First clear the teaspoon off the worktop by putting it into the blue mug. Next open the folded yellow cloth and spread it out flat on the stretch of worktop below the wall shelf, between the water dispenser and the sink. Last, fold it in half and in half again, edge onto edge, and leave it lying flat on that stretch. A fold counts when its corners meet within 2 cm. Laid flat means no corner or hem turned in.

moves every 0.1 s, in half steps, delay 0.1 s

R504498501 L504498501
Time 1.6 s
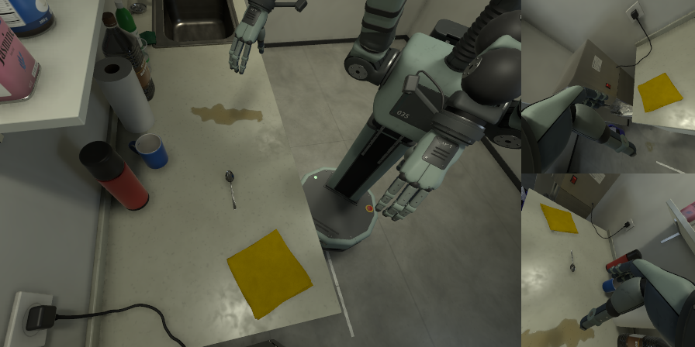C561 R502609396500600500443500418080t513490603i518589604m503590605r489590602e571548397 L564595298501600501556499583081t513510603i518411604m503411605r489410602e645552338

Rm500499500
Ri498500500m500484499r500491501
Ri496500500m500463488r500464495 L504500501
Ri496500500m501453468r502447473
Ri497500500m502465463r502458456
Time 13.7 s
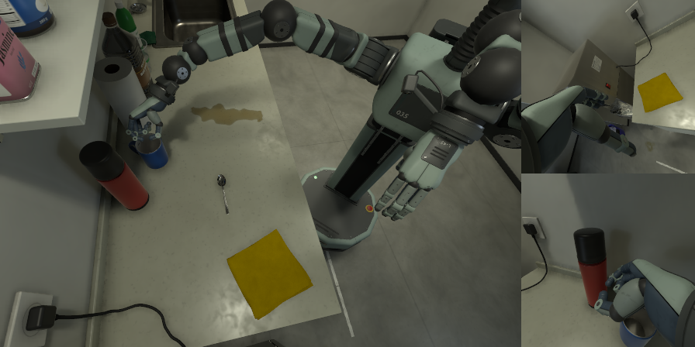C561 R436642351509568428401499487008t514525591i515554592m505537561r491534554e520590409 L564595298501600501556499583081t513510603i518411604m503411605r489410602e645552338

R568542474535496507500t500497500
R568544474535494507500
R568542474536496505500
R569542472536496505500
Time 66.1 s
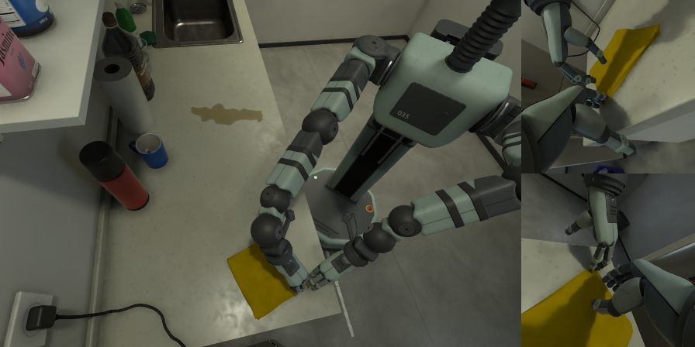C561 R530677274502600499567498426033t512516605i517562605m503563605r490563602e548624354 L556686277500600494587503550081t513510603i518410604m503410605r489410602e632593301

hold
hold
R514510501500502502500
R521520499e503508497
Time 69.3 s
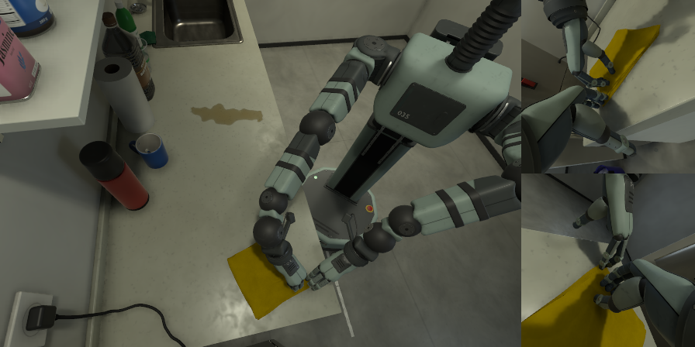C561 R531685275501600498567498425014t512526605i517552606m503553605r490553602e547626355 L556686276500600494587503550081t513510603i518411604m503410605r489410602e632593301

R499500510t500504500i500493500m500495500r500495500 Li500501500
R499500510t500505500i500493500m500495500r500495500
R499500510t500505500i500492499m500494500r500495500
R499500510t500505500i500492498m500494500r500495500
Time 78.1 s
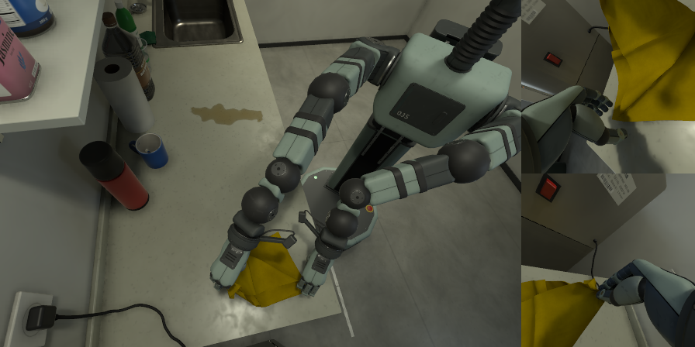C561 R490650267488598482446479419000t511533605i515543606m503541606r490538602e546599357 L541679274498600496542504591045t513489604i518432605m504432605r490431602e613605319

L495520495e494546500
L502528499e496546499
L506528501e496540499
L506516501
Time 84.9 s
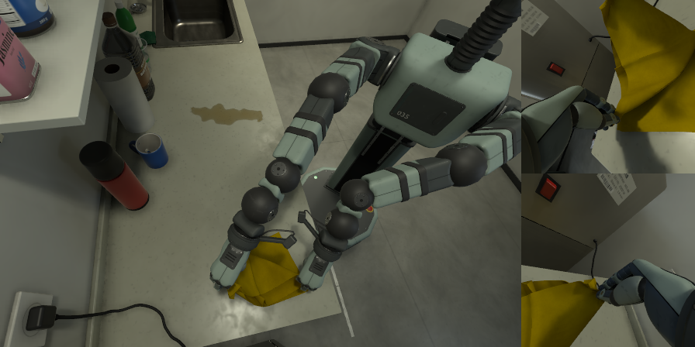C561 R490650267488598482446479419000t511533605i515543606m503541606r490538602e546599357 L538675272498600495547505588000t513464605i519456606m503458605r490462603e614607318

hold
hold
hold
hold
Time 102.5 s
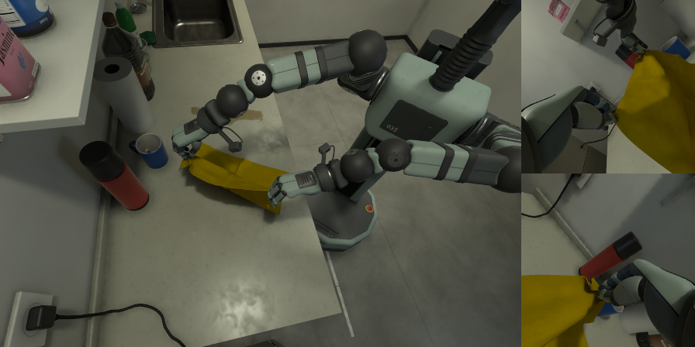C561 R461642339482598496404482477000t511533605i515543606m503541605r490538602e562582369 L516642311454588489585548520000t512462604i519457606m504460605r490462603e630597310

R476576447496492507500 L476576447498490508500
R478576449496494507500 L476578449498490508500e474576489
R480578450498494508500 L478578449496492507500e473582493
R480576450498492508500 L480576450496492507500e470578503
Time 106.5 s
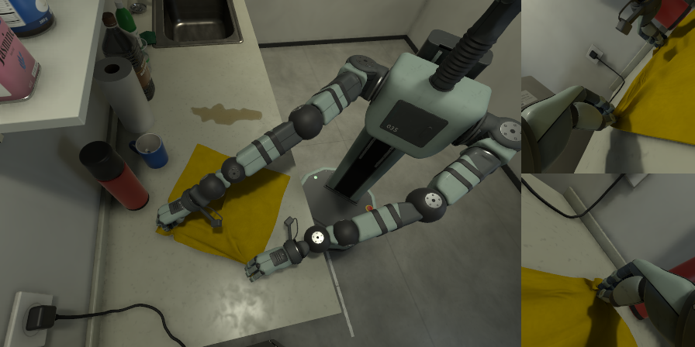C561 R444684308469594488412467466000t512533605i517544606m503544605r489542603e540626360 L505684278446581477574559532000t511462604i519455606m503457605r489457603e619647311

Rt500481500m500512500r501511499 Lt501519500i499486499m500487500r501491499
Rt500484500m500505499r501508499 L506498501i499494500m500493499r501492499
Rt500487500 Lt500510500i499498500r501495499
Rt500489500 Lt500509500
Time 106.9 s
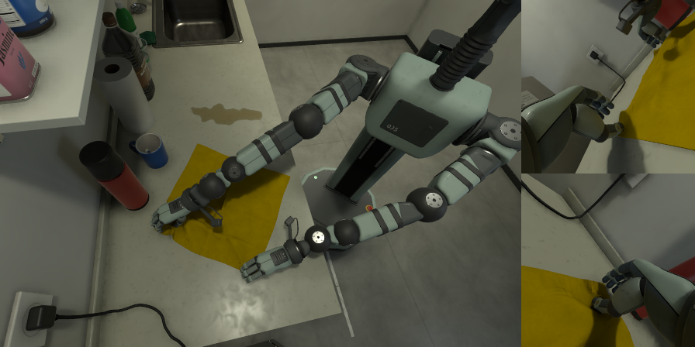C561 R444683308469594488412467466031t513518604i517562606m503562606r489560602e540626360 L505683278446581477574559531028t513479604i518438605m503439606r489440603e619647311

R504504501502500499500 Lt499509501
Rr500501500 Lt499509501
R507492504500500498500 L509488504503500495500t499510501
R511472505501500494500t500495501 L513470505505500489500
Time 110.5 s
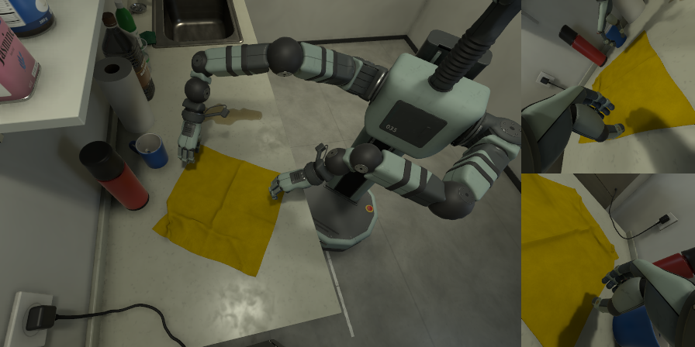C561 R459673363495600494471493404028t513519604i517560605m503560605r490560602e525603393 L528672332485599496598515511028t513481605i518441605m503440605r490440602e621629307

R512512567505466495500e468542585 L522514567503510486500
R511510561505470497500e472544578 L520512561503510488500
R512508552505474497500e481544565 L518510552502508490500
R509502531502484499500 L513504532501504494500
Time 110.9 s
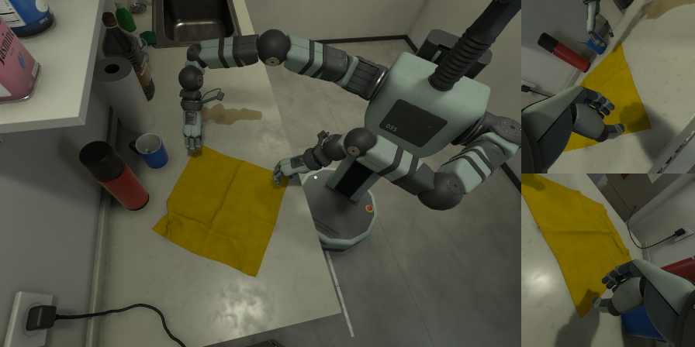C561 R461676378499600498498498400028t513519604i517560605m503560605r490560602e519609410 L533676348496600500600504503028t513481605i518441605m503440605r490440602e617629312

R507500512
hold
hold
hold
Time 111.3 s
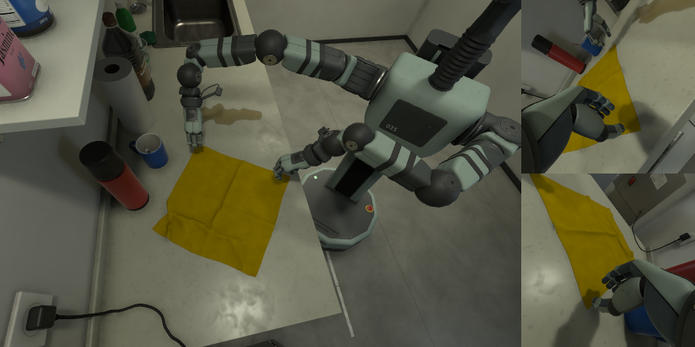C561 R461676381500600498502498400028t513519604i517560605m503560605r490560602e518612415 L534676351498600500600502502028t513481605i518441605m503440605r490440602e615629314

hold
L501500502
R506500500
hold
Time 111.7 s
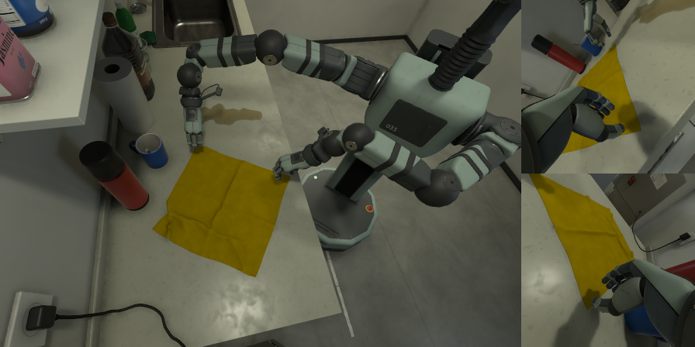C561 R461676381500600498502498400028t513519604i517560605m503560605r490560602e518612415 L534676351498600500600502502028t513481605i518441605m503440605r490440602e615629314

hold
L502498500
hold
R503496486498506501500t500503500i500497500m500497500r500496500 L504500501500502500500
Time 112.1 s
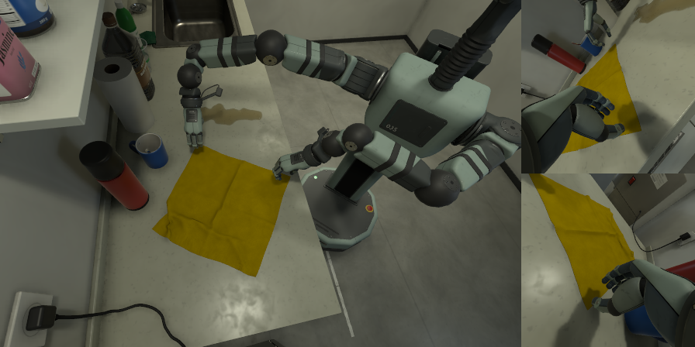C561 R461676381500600498502498400028t513519604i517560605m503560605r490560602e518612415 L533676351498600500600502502028t513481605i518441605m503440605r490440602e615629314

R498490458491518502500t500504500i500495500m500495500r500495500e508472477 L506502500
R496486435487526503500t500504500m500495500r500495500 L509504498500502500500
R496486425486530505500t500504500i500495500m500495500r500495500 L509506498
R493486422484532504500t500503500i500495500m500495500r500495500 L508506500500502500500
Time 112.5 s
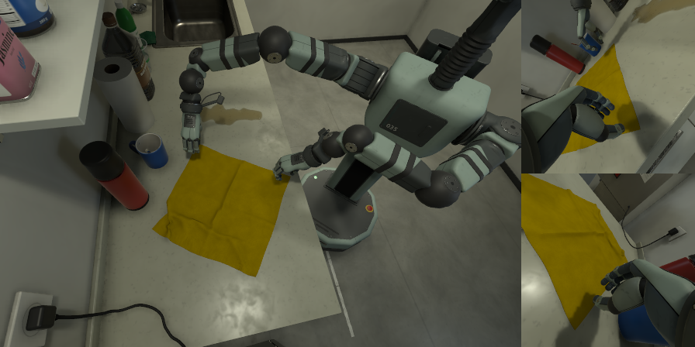C561 R460675371498600492488492401019t513523604i517555605m503555605r490555602e520607410 L534677351498600500600502501028t513481605i518441605m503440605r490440602e616629314

R490486423484532506500t500503500i500495500m500495500r500495500 L508506502
R489488423482534506500t500503500i500495500m500495500r500495500 L508506502500502500500
R488490425483534504500t500504500i500495500m500495500r500495500 L506506500500502500500
R486494424484532504500t500504500i500495500m500495500r500495500 L506506500500502500500
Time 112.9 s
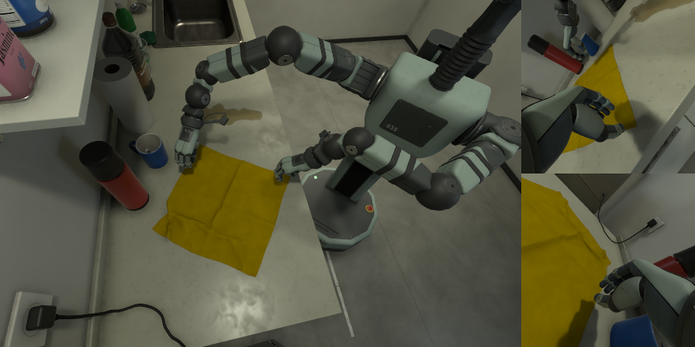C561 R456672353491598481465479409009t513527604i517549605m503549605r490549602e524600399 L535679351498600500600502499028t513481605i518441605m503440605r490440602e616630313

R484498426486532507500t500504500i500494500m500495500r500495500 L506506500
R480502425485532509500t500504500i500495500m500495500r500496500 L506506500500502500500
R476506424485532511500t500504500m500497500 L506504500
R472510425486532513500t500504500 L504504501
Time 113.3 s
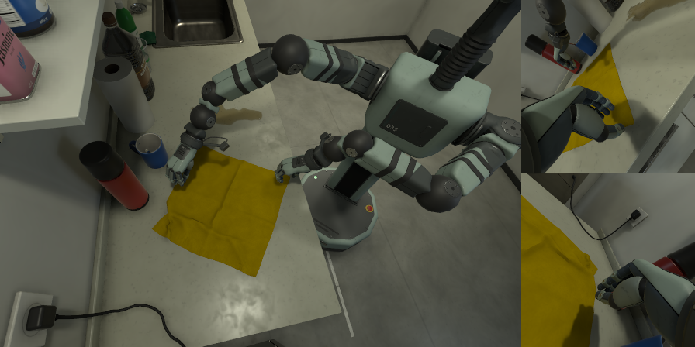C561 R451672337481595474446467422000t513532604i517543606m503543606r490543602e528599390 L536680350498600500600502498028t513481605i518441605m503440605r490440602e617631312

R469514426488532514500t500504500 L504506501
R467518428488532514500t500502499i500497499m500499499 L504506501
R464520429488532514500t500506498i500495498m500498499 L504504501
R466520432489532512500 L502504500
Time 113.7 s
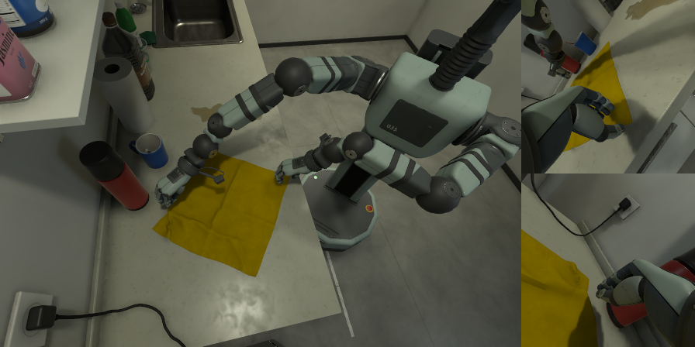C561 R443676321466589472433455440000t513534604i518542606m503541605r490543602e530607379 L536682350498600500600502498028t513481605i518441605m503440605r490440602e617632312

R472516439489528510500t500504499i500497499m500499500 L502504500
R481510460492520508500 L503502503
R492504482 L503500503
hold
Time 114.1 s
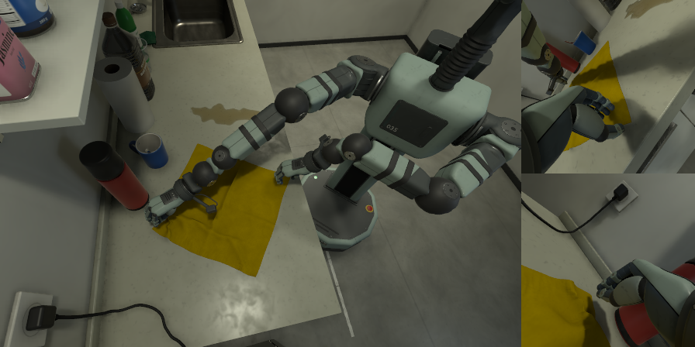C561 R437679310456585473427448455000t512534604i518542606m503541605r490543602e531622370 L536683350498600500600502498028t513481605i518441605m503440605r490440602e617633312

Ri499497499
R505496503
hold
hold
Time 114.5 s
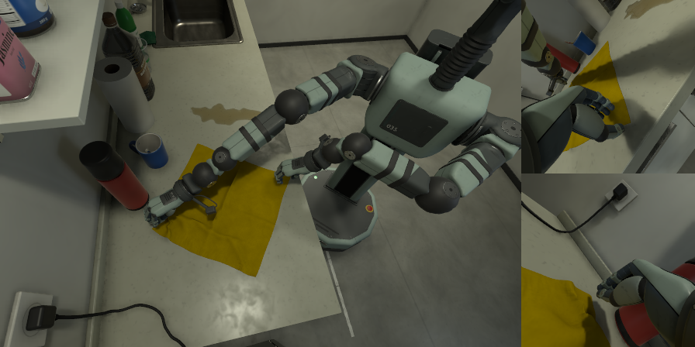C561 R436679310455585473427447456000t512534604i518542605m503541605r490543602e531623370 L536683350498600500600502498028t513481605i518441605m503440605r490440602e617633312

hold
hold
R503496503 L504498499
hold
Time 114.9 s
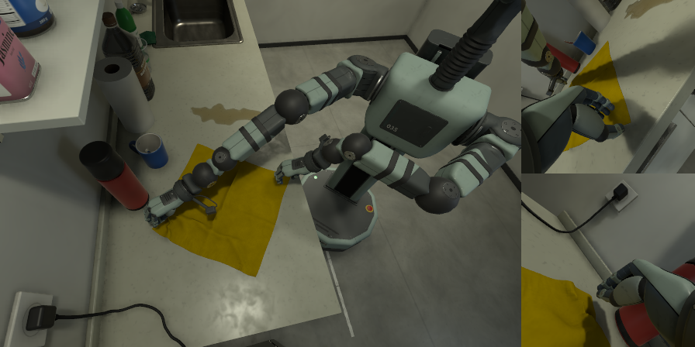C561 R436679310455585473428447456000t512534604i518542605m503541605r490543602e531623370 L536683350498600500600502498028t513481605i518441605m503440605r490440602e617633312

hold
hold
R504502501498502501500 L504500501
R504512501495502505500 L504504501
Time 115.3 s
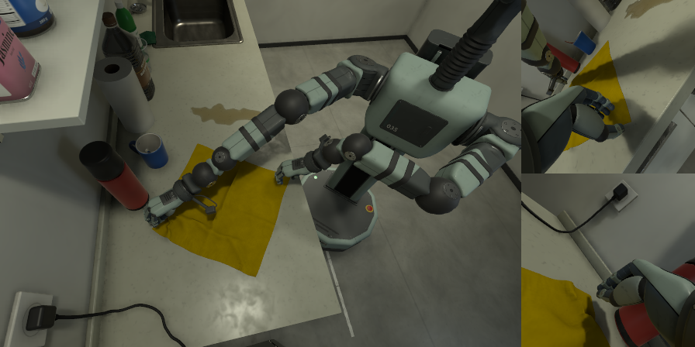C561 R436679310455585473428447456000t512534604i518542605m503541605r490543602e531623370 L536683350498600500600502498028t513481605i518441605m503440605r490440602e617633312

R502520499496500507500 L504508501
R502520499 L504508501
R502514499 L504506501
R502506500 L504504501
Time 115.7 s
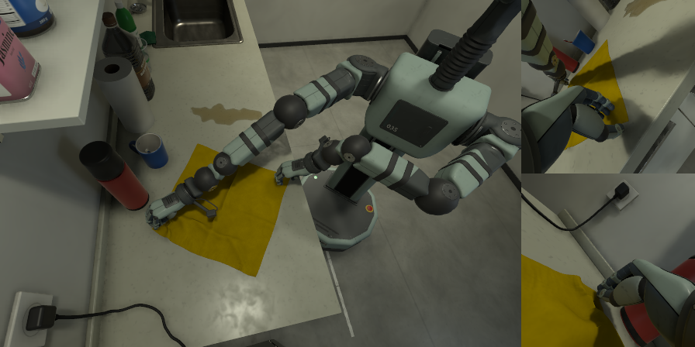C561 R436683309452583471429444457000t512534604i518542605m503541605r490543602e531628370 L536684350498600500600502498028t513481605i518441605m503440605r490440602e617634311

L504502501
R504498501t501506498i500494498m500498499r500496500 L504502499
R504500501t502511496i499491497m500496499 L504502499
Rt502514495i499490496m501496498 L504502501
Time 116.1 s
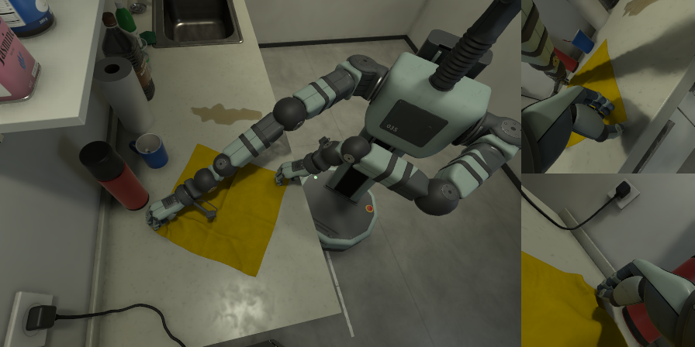C561 R435684309452583471429444457000t512534604i518542605m503541605r489542602e531630370 L536685350498600500600502498028t513481605i518441605m503440605r490440602e617634311

R502500500m501496498 L504502501
R498500500t502513495i499490496 L507502504
R497500497t502513495m500496498 L511502505
R497502497 L511502505
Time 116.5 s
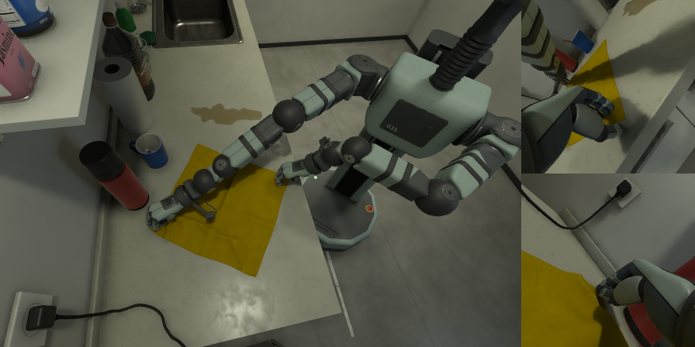C561 R434684308452583471429444457000t512536604i519540605m504539605r490539602e530632370 L537686350498600500600502498026t512479604i518441605m503440605r490440602e617634311

R497502497 L511502505t501502500
R500500498 L511502505t501503500
R502498500 L509502504t501504501
hold
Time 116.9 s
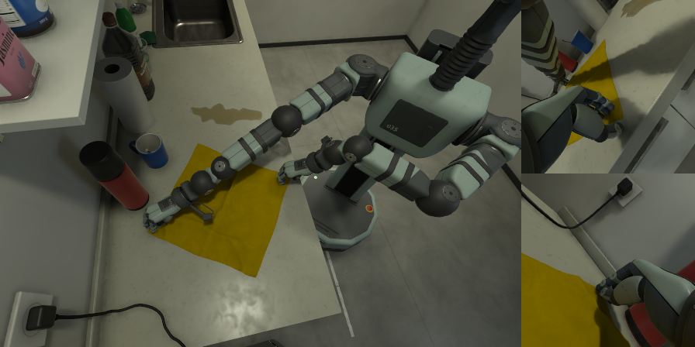C561 R433685307452583471429444457000t512538604i520540605m503540605r490539602e530639371 L538686351498600500600502498026t512479604i518440605m503440605r490440602e618635310

Lt501505501
hold
hold
Lt501505501
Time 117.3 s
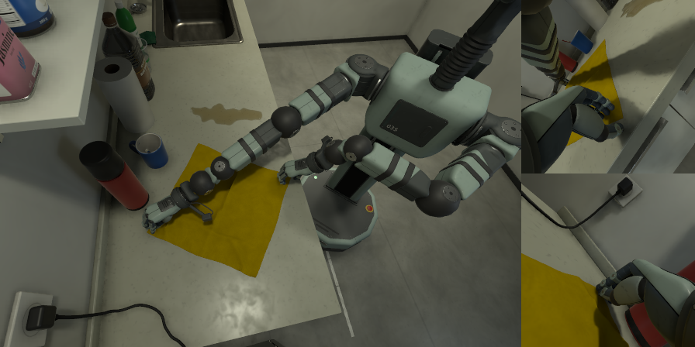C561 R433685307452583471429444457000t512538603i520540605m503540605r490539602e530640371 L538686351498600500600502498027t512479604i518440605m503440605r490440602e618635310

Lt502505501
Lt502505501
hold
Lt501505501
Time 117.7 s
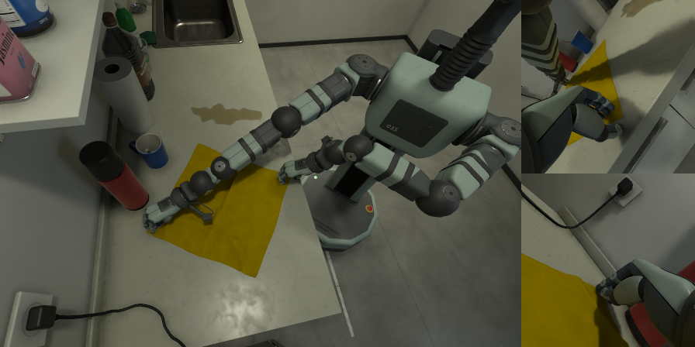C561 R433685307452583471429444457000t512538603i520540605m503540605r490539602e530640371 L538686351498600500600502498028t513481604i518440605m503440605r490440602e618635310

hold
hold
hold
hold
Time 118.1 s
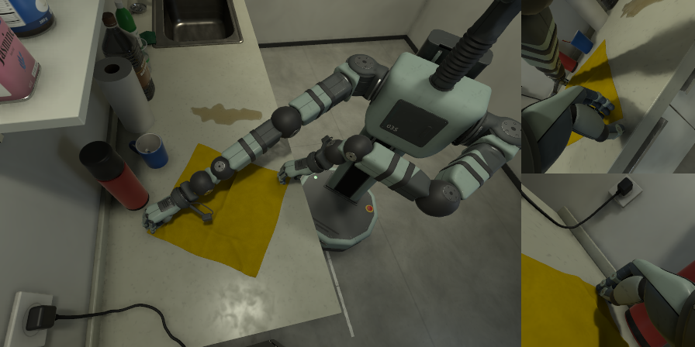C561 R433685307452583471429444457000t512538603i520540605m503540605r490539602e530640371 L538686351498600500600502498029t513482605i518440605m503440605r490440602e618634310

Lt501503500
hold
hold
Lt501502500
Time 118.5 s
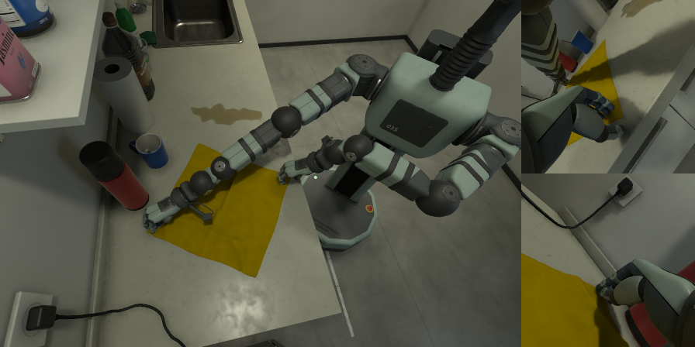C561 R433685307452583471429444457000t512538603i520540605m503540605r490539602e530640371 L538686351498600500600502498030t513483605i518440605m503440605r490440602e618634310

hold
Lt501501500
hold
Lt501500500
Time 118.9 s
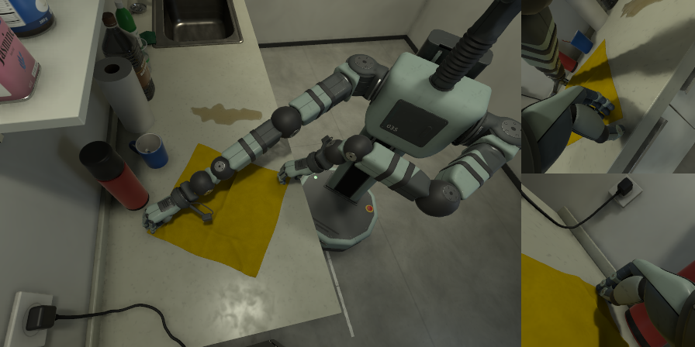C561 R433685307452583471429444457000t512538603i520540605m503540605r490539602e530640371 L539686351498600500600502498030t513483604i518440605m503440605r490440602e618635310

hold
hold
Lt501499500
hold
